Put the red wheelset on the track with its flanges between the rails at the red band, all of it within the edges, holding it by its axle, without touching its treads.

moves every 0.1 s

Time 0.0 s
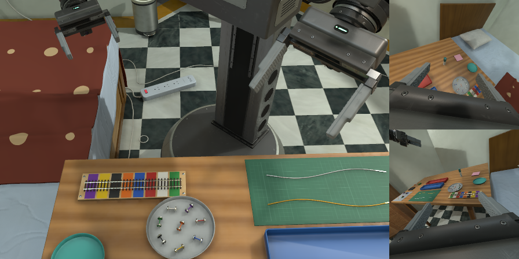C550 R442640428544521413410511458110e403660539 L534592331443557440427499569110e634553383

hold
R500499500
R500497500
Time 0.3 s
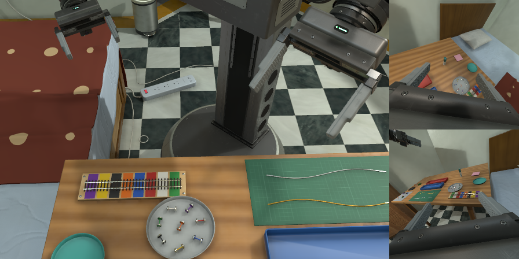C550 R442640428544521413410511458110e403660539 L534592331443557440427499569110e634553383

R500495500e500494500 L500501500e500498498
R500492500e501491501 Le501496496
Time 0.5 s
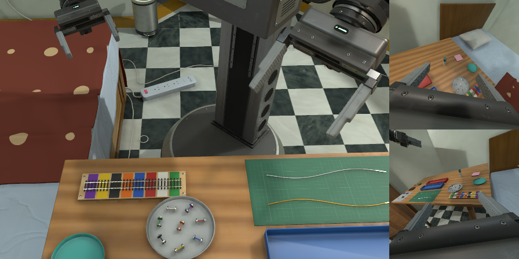C550 R442640428544521413410511458110e403659538 L534592330443557440427499568110e634553383

R500489500e502488501 Le501494495
R501486501e501487500 Le501494495
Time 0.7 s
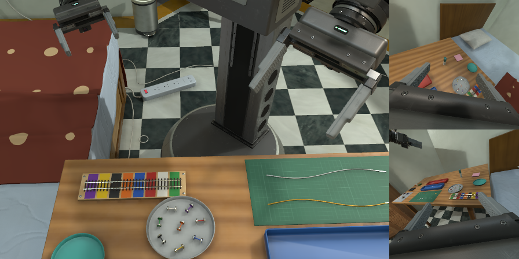C550 R442637428544521413410511458110e403657539 L534592331443557440427499569110e634551382

R500484500e500484500 Le501493494
R500482500e500482500 Le501493493
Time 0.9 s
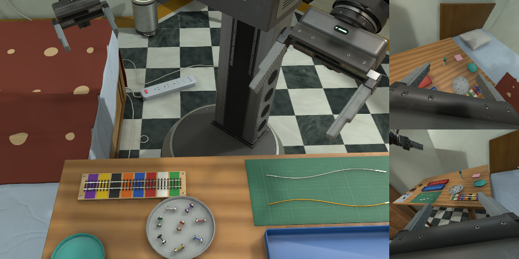C550 R442634428544521413410511458110e403654539 L534592330443557440427499568110e635550380

R500480500e500480501 Le501492493
R500479500e500479501 Le501491492
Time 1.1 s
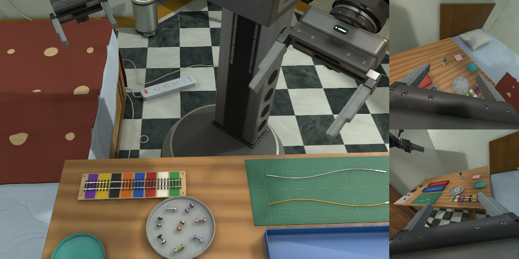C550 R442630428544521413410511458110e403649539 L534592330443557440427499569110e635548379

R500479500e500478500 Le501491492
R500477500e500478500 Le501492492
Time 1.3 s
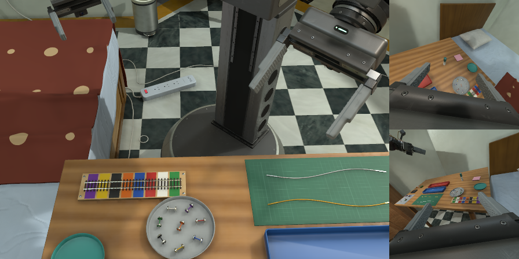C550 R442625428544521413410511458110e403645539 L534592330443557440427499568110e635546377

R500477500e500478500 Le501492493
R500476500e500477500 Le501492493
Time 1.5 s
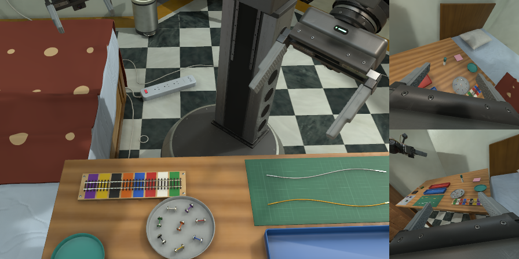C550 R442620428544521412410511458110e403640539 L534592330443557440427499569110e635545376

R500477501e500477500 Le500492493
R500478501e500478500 Le500493493
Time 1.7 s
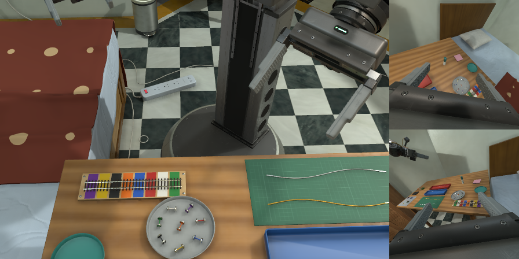C550 R442616428544521413410511458110e403635539 L534592330443557440427499568110e635543374

R500480500e501479501 Le501493494
R500481500e501480501 Le501494494
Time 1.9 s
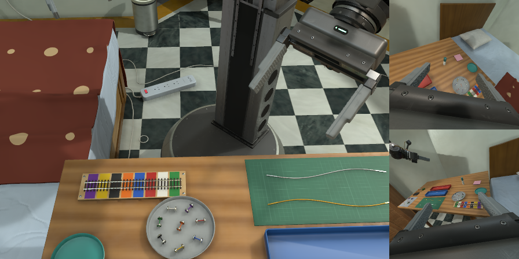C550 R442612428544521413410511458110e403631539 L534592330443557440427499568110e635541373

R500483500e501483501 Le501495495
R500484500e500485500 Le501496496
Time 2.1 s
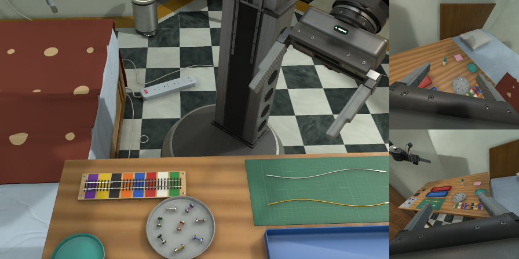C550 R442608428544521413410511458110e403627539 L534592330443557440427499568110e635540372

R500487500e500487500 L500499500e501496497
R500490500e500490500 Le501497498
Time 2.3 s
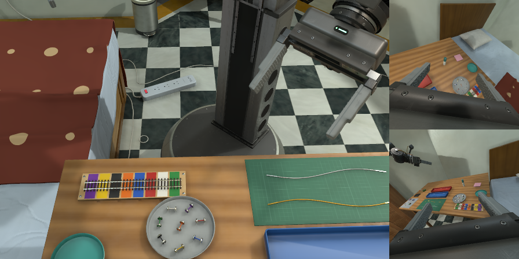C550 R442605428544521413410511458110e403625539 L534592330443557440427499568110e635539371

R500492500e500492500
R500495500
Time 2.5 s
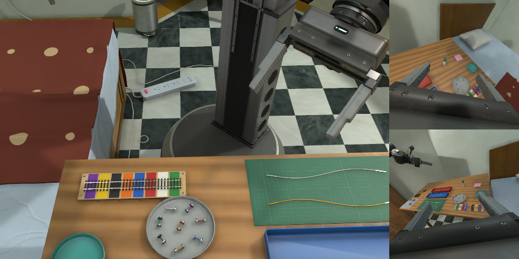C550 R442604428544521413410511458110e403623539 L534592330443557440427499569110e635539371

hold
hold
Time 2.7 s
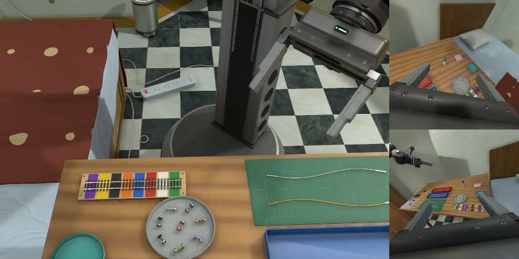C550 R442603428544521413410511458110e403623539 L534592330443557440427499568110e635539371

hold
L507510495500500500490
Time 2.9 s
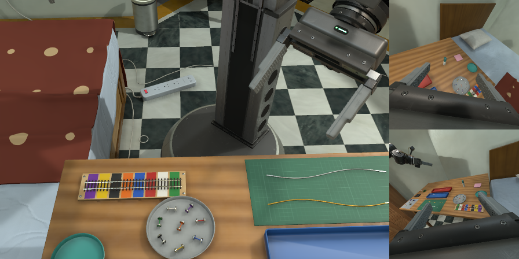C550 R442603428544521413410511458110e403623539 L534592330443557440427499568110e635539371

L515522488500500500480
L522535481
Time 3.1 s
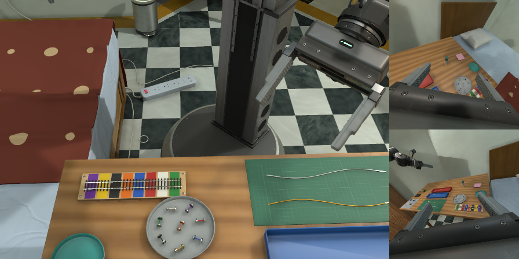C550 R442603428544521413410511458110e403623539 L538598327443557440427499569100e639548372

L523544477500500500472e517609515
L520551478e506604521
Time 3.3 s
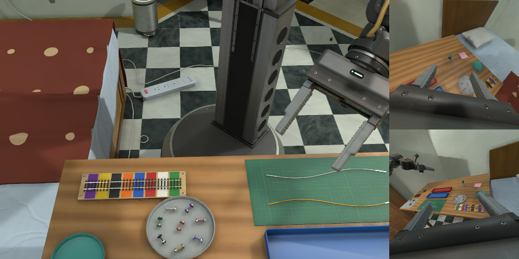C550 R443603427544521413410511458110e403622539 L542607322443557441428498569080e642570374

L517554480500499500490e501582526
L509554484500496499500e496560521
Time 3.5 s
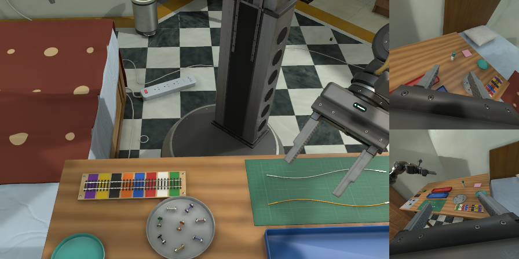C550 R442603427544521413410511458110e403623539 L545618318443557441427498568070e643588379

L503556487501493499490
L495557492503488499500
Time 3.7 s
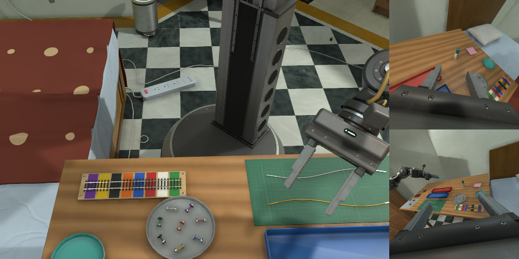C550 R442603428544521412410511458110e403622539 L545630316447558438423498564059e641598383

L487556497505483498490
L478552504506480498500
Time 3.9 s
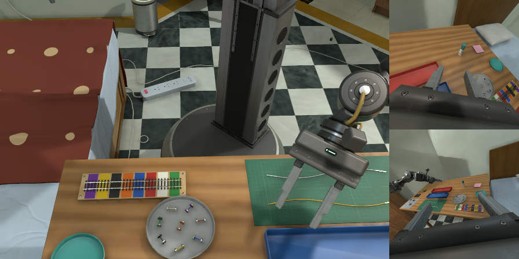C550 R443603427543521413410511458110e404622539 L542642316456561435416497554049e635608383

L470547510505480498490e449556503
L465542516505480498500
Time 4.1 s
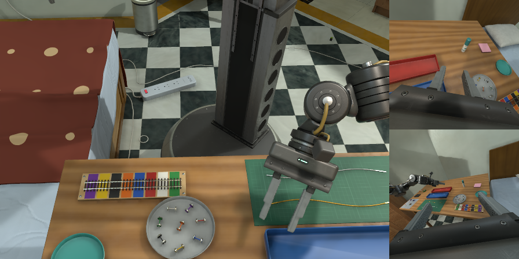C550 R442603427544521413410511458110e403622539 L536651318466564432409496542039e626619384

L463538519506480498490
L462534521506480497500
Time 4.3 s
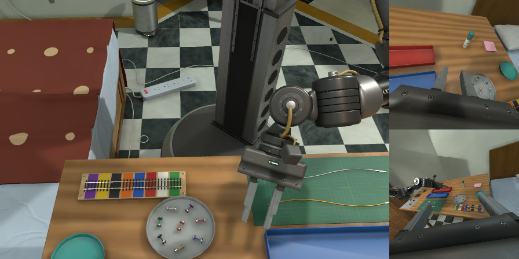C550 R442603428544521413410511458110e403622539 L530657321474567431405496532029e614629385

L461533524506480497500
L463531525505481498500
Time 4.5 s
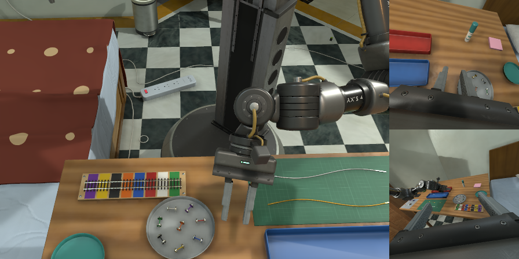C550 R442603428543521412410511458110e403622539 L522664326485570431402497518029e603632383

L466530524505481498500
L470530523506482498500
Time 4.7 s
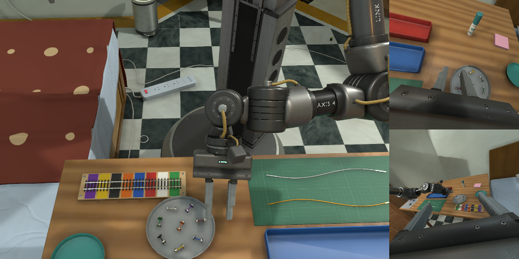C550 R442603428543521412410511458110e403622539 L513671332498574432400498501029e593633380

L475529520505484498500
L482528515503490499500
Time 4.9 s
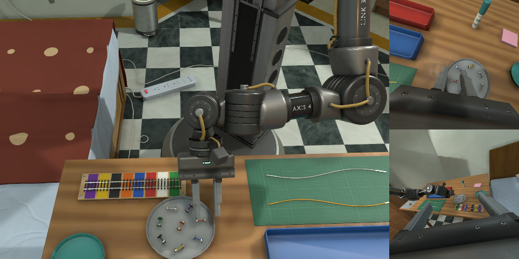C550 R442603428544521413410511458110e403622539 L509677336506576435400500491029e583636381

L488525509
L495519505
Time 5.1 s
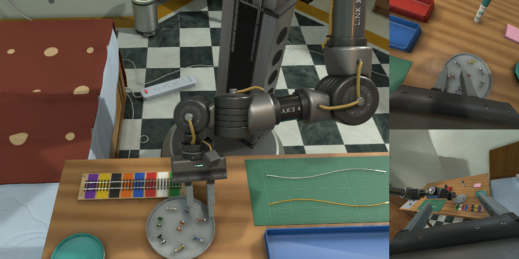C550 R442603428544521413410511458110e403622539 L507681337507576435401500489029e579635380

L499512502
L500505500501500500500
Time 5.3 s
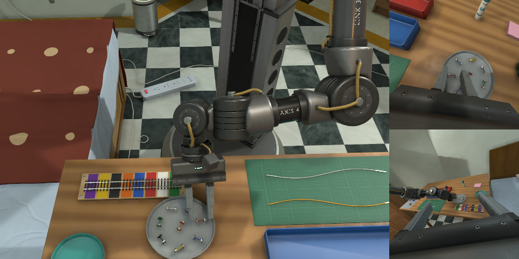C550 R442603428544521413410511458110e403622539 L507684338507576435401500489029e579635379

hold
hold
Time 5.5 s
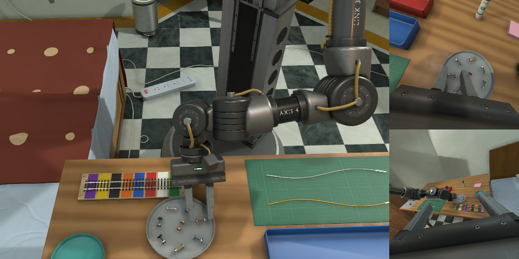C550 R442603428544521413410511458110e403622539 L506684338507576436401500489029e579635380

hold
hold
L500503500
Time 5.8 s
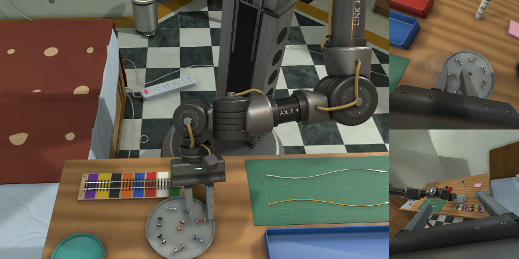C550 R442603428544521413410511458110e403622539 L506685338507576436401500489029e579635380

L500507500
L500507499
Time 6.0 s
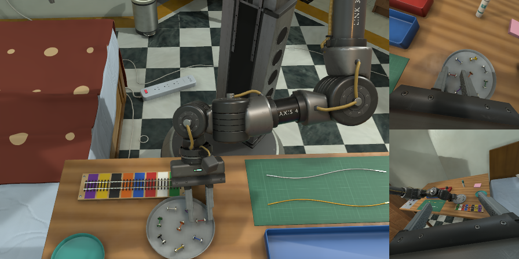C550 R442603428544521413410511458110e403622539 L506686338507576436401500489029e579635379

L500506499
L500505500500501500500
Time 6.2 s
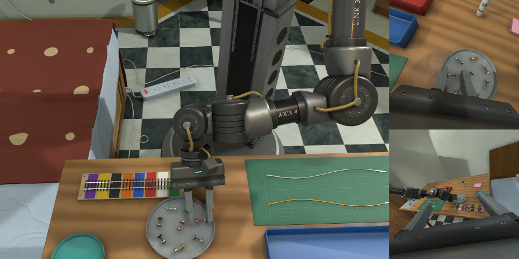C550 R442603428544521413410511458110e403622539 L506687337507576436401500489029e578635379

L500505500
L500504500
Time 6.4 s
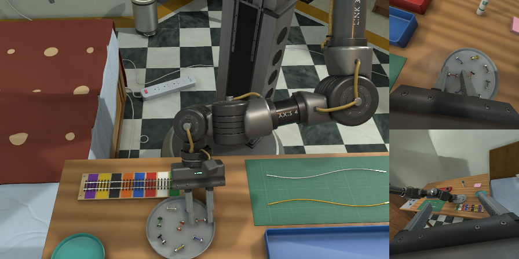C550 R442603428544521413410511458110e403622539 L506688337507576436401500490029e579634379

L499503500
L499502500
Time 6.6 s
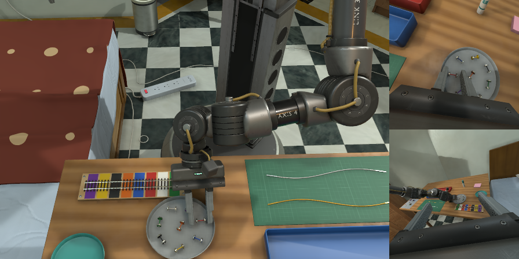C550 R442603428544521413410511458110e403622539 L506689337507576436401500490029e578634378

L499501500
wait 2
L500500500500500500497
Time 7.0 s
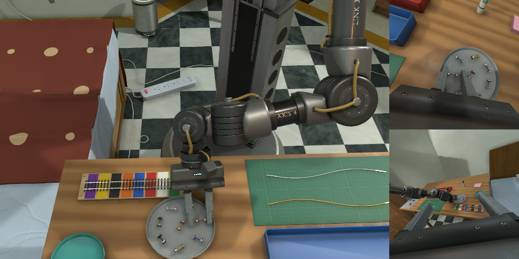C550 R442603428544521413410511458110e403622539 L506689337507576436401500490029e578634378

L500500500500500500496
hold
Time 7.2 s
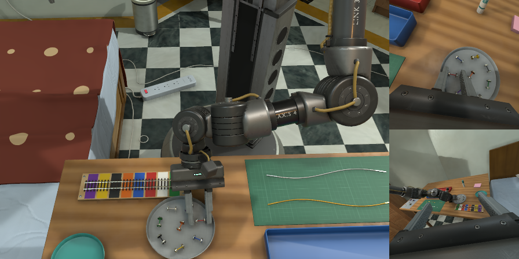C550 R442603428544521413410511458110e403622539 L506689337507576436401500490025e578634378

L500500500500500500497
L499496501500501500500
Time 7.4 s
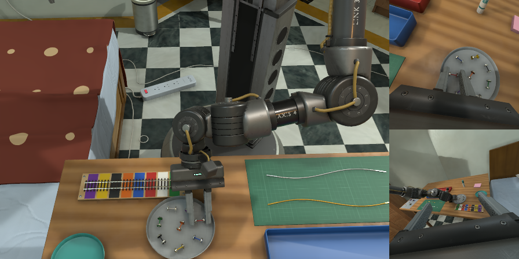C550 R442603428544521413410511458110e403622539 L506689337507576436401500490025e578634378

L498487502500503500500
L495483504500507500500
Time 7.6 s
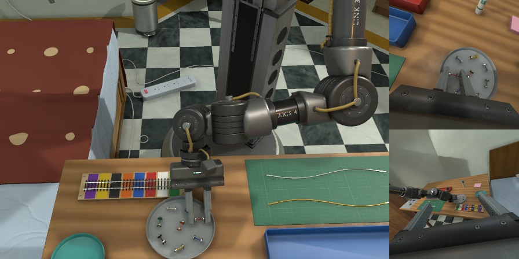C550 R442603428544521413410511458110e403622539 L506688338506576436400500491024e579634379

L492484507499513500500
L489488509499518500500
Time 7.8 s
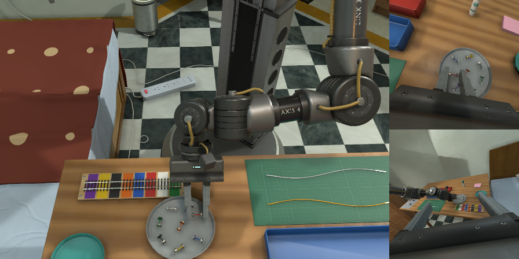C550 R442603428544521413410511458110e403622539 L504684339500576435400500500024e580634378

L487492509500520500500
L486494509500520500500
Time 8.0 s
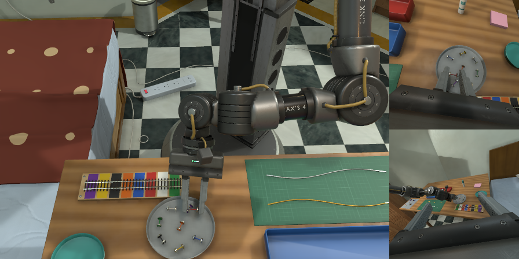C550 R442603428544521413410511458110e403622539 L501682341491576435401500514024e582632377

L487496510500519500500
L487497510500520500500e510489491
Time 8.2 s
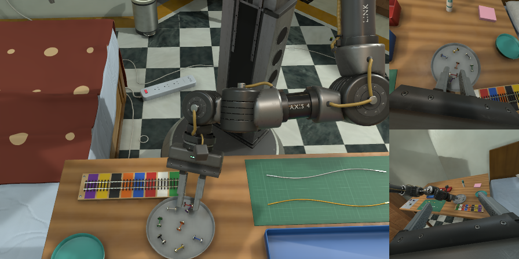C550 R442603428544521413410511458110e403622539 L499681343482576437404500527024e584630374

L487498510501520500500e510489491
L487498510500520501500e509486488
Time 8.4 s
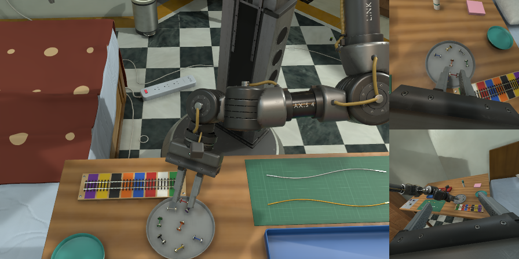C550 R442603428544521413410511458110e403622539 L496681345474576440409500540024e586628373

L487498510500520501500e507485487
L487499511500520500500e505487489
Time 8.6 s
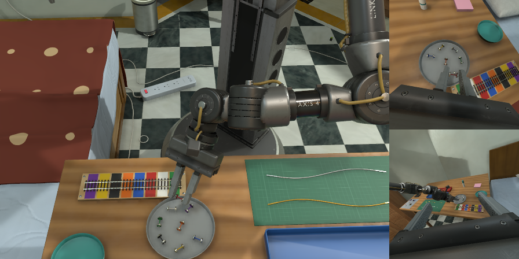C550 R442603428544521413410511458110e403623539 L493680347465575444415500553024e587625370

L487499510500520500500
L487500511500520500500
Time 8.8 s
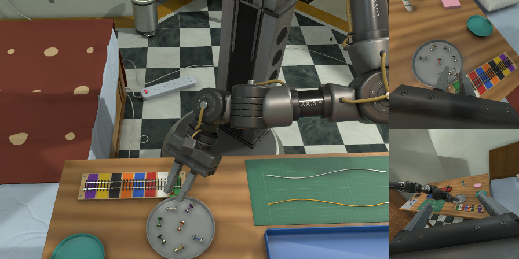C550 R442603428544521413410511458110e403622539 L491680349458575450423500564024e588622368

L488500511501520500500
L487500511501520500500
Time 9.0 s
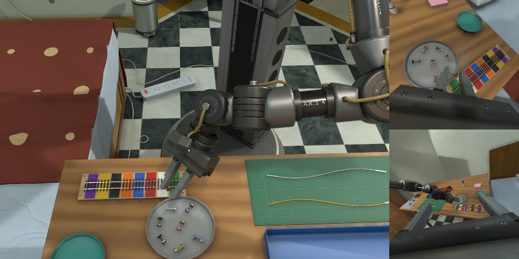C550 R442603428544521413410511458110e403622539 L488680351452576456433500574024e589621366

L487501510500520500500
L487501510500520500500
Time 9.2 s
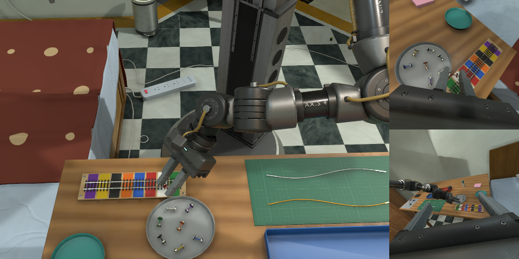C550 R442603428544521413410511458110e403622539 L485680354446576463444500583024e588619365

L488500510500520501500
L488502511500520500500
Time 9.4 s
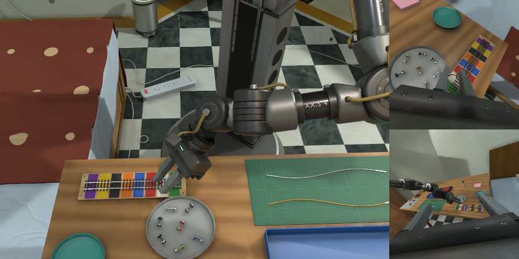C550 R442603428544521413410511458110e403622539 L483680356441576471457500590024e588618364

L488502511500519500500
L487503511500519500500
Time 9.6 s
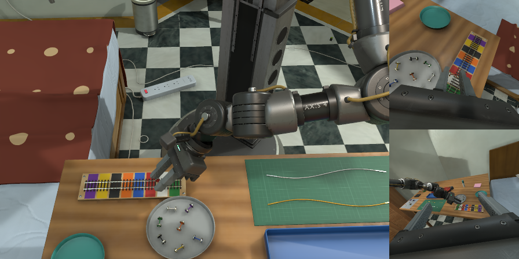C550 R442603428544521413410511458110e403622539 L480681358438576480469501595024e587617363

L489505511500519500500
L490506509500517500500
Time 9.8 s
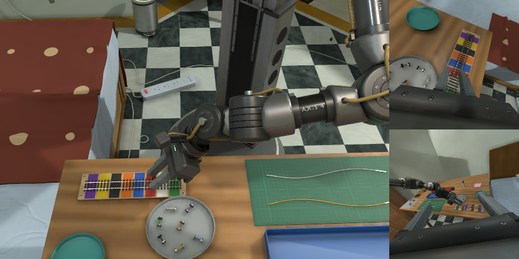C550 R442603428544521413410511458110e403622539 L478682360436576488482501598024e585616362

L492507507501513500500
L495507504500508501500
